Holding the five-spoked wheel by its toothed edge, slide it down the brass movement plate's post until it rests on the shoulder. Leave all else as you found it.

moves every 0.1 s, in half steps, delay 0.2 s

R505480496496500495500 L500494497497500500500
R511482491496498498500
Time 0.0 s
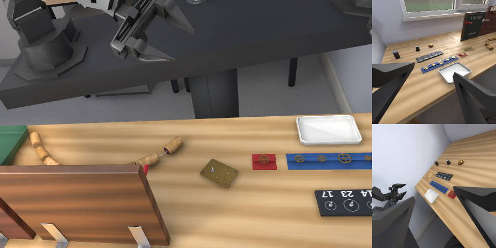C542 R490569380581541457443536426066 L591597391443528423429530563066

R521488481496496501497
R540502470493492508500
R558520461494486515497
R566534455491482522500
R572540452491480524500
R571542451489478526500
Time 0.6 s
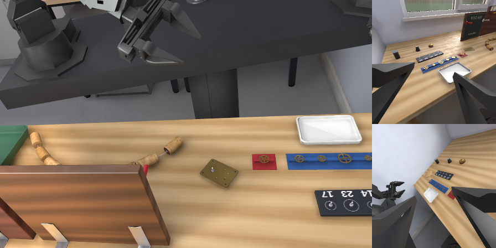C542 R494572378580544460444533424060 L591597391443528423429530563066

R571544451488478527500
R568546450485476527500
R567554449482474529495
R565564447483472531500
R561576445484470535493
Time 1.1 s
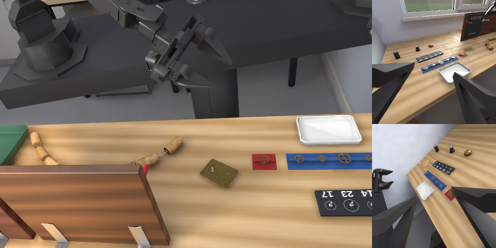C542 R507584371576558470449523417060 L591597391443528423429530563066

R555586443484468535500
R546588445484470535500
R535584450487474533500
R527570457489480526497
R522550463492486516500
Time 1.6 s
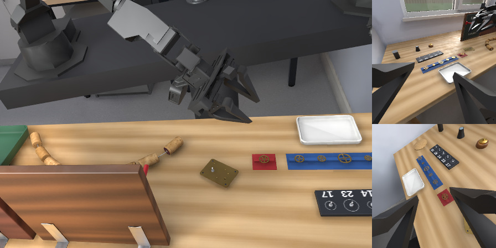C542 R518603363565573480463508408053 L591597391443528423429530563066

R517530469493492508500
R513508475
R511494479
hold
hold
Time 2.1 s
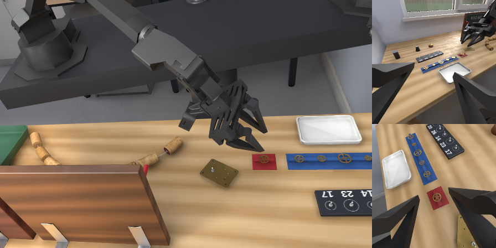C542 R521618359556581484472500404050 L591597391443528423429530563066

hold
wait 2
R509484486496498495497
R512498486495494496492
R515516486495488496500
R515528486495484496497
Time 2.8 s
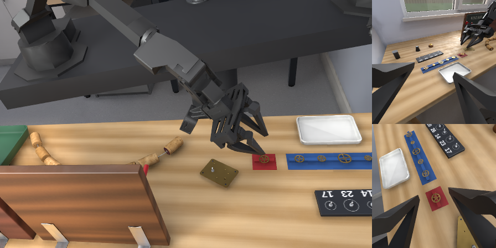C542 R522619359556581484472500404050 L591597391443528423429530563066

R515528486495484496500
R513520485495488496500
R511506484495492496500
R512494486
R511486484496498495500
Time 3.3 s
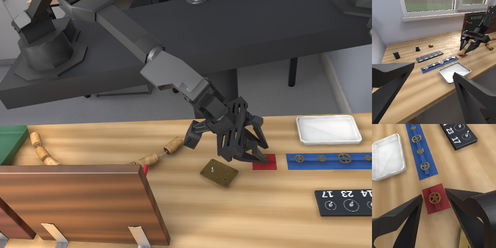C542 R522629359556582489483498401039 L591597391443528423429530563066

hold
hold
hold
R509474483
hold
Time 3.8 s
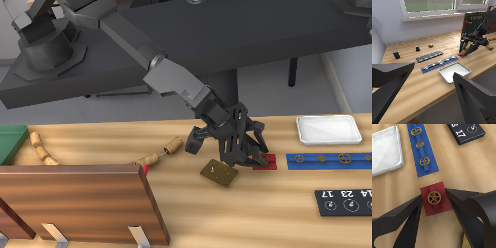C542 R523632359556582490485498401039 L591597391443528423429530563066

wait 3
R509474483496500495496
hold
R509474483496502495496
hold
R508472484495502494496
hold
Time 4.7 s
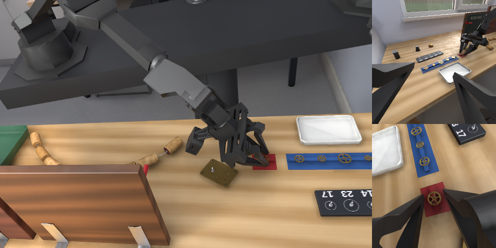C542 R523632359556582490486498401033 L591597391443528423429530563066

R508472484495502494497
hold
hold
R505476486498500497496
hold
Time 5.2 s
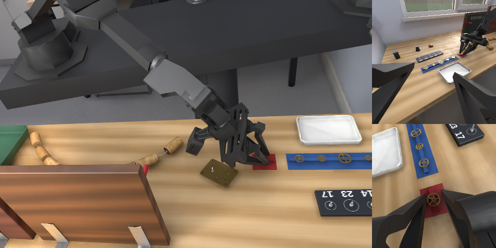C542 R523632359556582490485498401026 L591597391443528423429530563066

R505474486498500497496
R506474485
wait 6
R506474485496502495512
hold
hold
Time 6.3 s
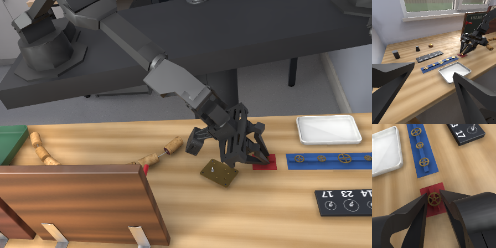C542 R523632359556582490486498401021 L591597391443528423429530563066

hold
R505474486496498495500
R503474488496492495500
R500474487496486498500
R499474486498486497500
R499474483498490497500
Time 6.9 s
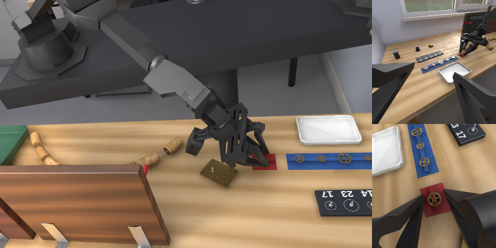C542 R523632359556582491488498401033 L591597391443528423429530563066

hold
hold
hold
R512472486496500495500
hold
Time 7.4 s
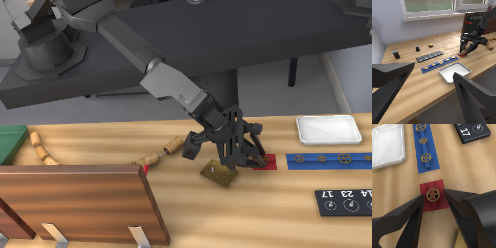C542 R521632359556583496495498400033 L591597391443528423429530563066

hold
hold
R510474487496500495496
R510472487
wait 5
R511470484495502494496
hold
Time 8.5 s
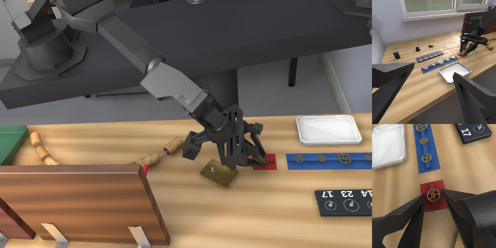C542 R521632359555583496495498400029 L591597391443528423429530563066

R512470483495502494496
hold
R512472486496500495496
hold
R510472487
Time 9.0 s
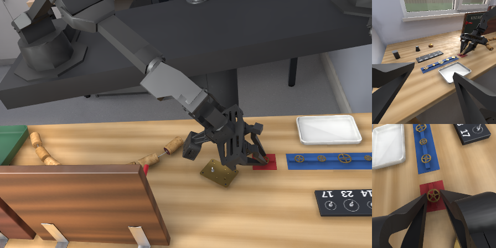C542 R522632359556583495495498400022 L591597391443528423429530563066

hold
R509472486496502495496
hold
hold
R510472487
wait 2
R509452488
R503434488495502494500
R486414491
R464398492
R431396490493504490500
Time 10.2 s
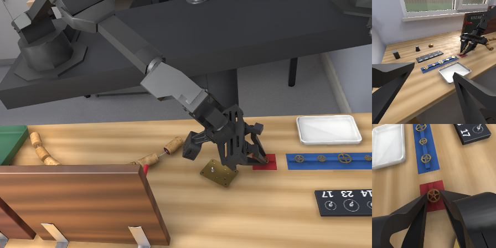C542 R521632359555583496495498400021 L591597391443528423429530563066

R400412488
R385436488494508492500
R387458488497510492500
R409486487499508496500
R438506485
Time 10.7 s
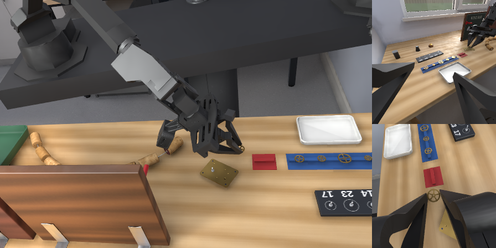C542 R507623361556583495496497400022 L591597391443528423429530563066

R471504475
R496492468495504494500
R505490471
R511488474
R510482477
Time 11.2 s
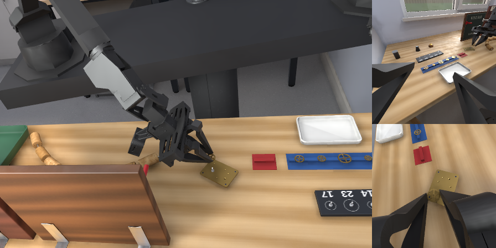C542 R493626359556583494493498400021 L591597391443528423429530563066

hold
hold
hold
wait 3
R507484480502502499500
R506488475504502502500
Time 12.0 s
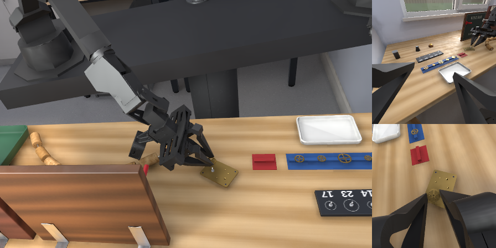C542 R494627358556583494492498400021 L591597391443528423429530563066

R507490472507502502500
R507490472505500504500
R506488475504500502500
hold
R505482481
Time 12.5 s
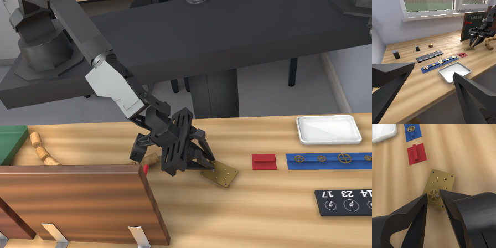C542 R494629357553585498492503400021 L591597391443528423429530563066

hold
hold
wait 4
R505480484490492497500
R504480482485482497500
R504480482485480497500
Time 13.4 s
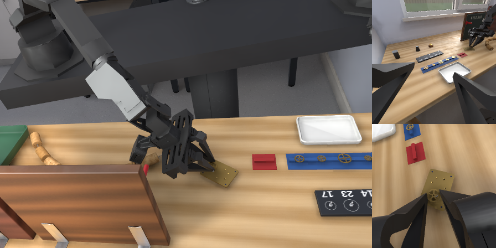C542 R494629356552585500493504400021 L591597391443528423429530563066

hold
R505480481492496496500
hold
hold
hold
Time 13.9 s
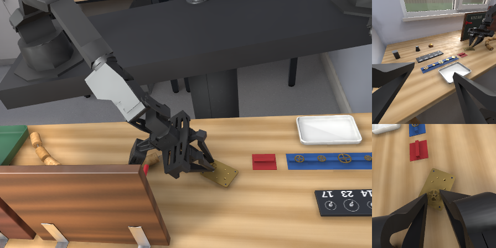C542 R494629356552585500502499400021 L591597391443528423429530563066

hold
R508482484
R508486484
R509488483
hold
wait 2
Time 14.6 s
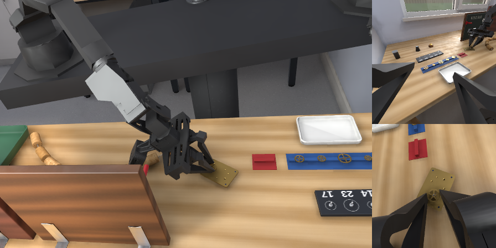C542 R494630356552585500502498400021 L591597391443528423429530563066

R508484484
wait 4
R509484488
R511484491
R512484493
R514484495498498497500
R515484496498498497500
hold
R515484496
hold
hold
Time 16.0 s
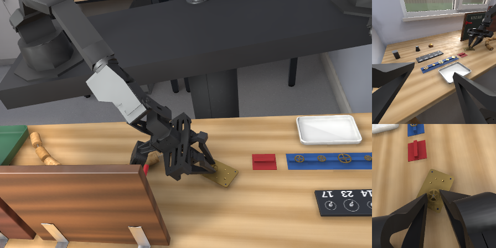C542 R494630355552585500503498400021 L591597391443528423429530563066

hold
hold
R513484497
hold
hold
R513480497
R510476497
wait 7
R508478494498500497500
R504478492
hold
hold
R504478492
hold
hold
hold
hold
hold
hold
R502478493498500497500
hold
R502478493500500497500
hold
hold
hold
hold
hold
hold
R506482488
R506486488
hold
R506488485
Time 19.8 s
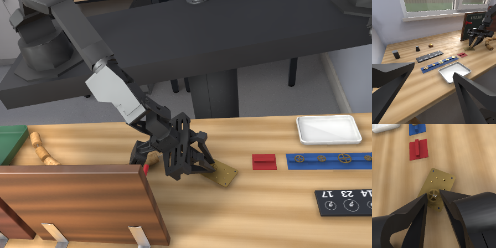C542 R494630356552585501503500400021 L591597391443528423429530563066

hold
R506488488
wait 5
R507484487
R507486487
R507488487
R507488487
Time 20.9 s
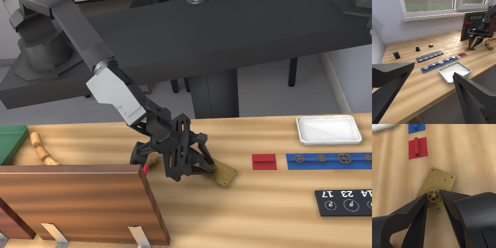C542 R494631356552585502503500400021 L591597391443528423429530563066

hold
hold
R507486487
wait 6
R506486485496500498510
R507486487496500498508
hold
R506486488
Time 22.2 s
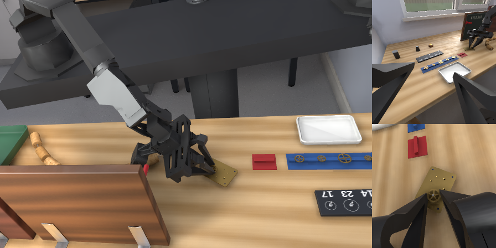C542 R494631356552585502503500400021 L591597391443528423429530563066

hold
R506484488498502497500
hold
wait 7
R507468490496502495503
R508450494496502495509
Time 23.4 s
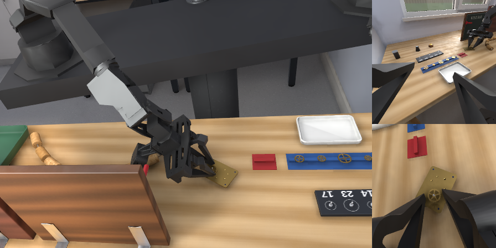C542 R494631356552585501503500400029 L591597391443528423429530563066

R509430498496500495500
R510408503495500494511
R511390511
R509384526494498495512
R506388541
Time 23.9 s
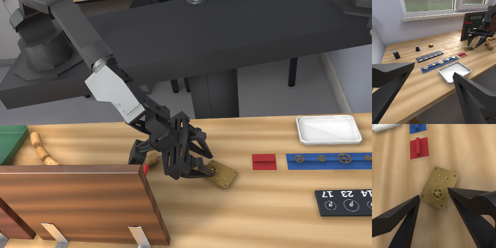C542 R493628357552586502503501400049 L591597391443528423429530563066

R505398549494498495505
R502416546
R504436535
R505450519
R508458507
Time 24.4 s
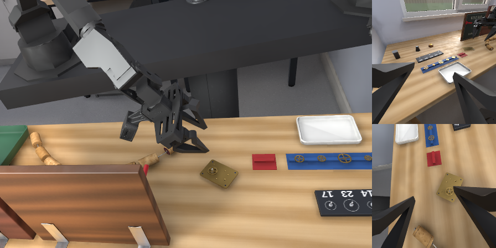C542 R492615364552585502504500400066 L591597391443528423429530563066

hold
hold
hold
hold
hold
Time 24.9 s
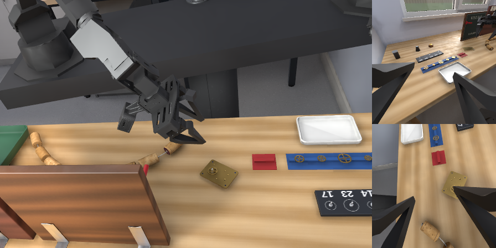C542 R491613367552586502503500400066 L591597391443528423429530563066

hold
hold
hold
hold
hold
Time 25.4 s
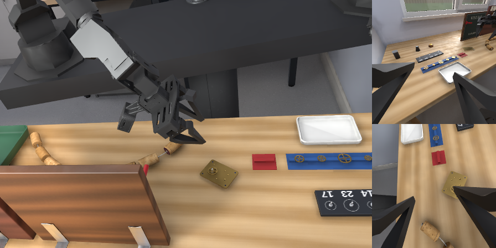C542 R491613367552586502503500400066 L591597391443528423429530563066

done
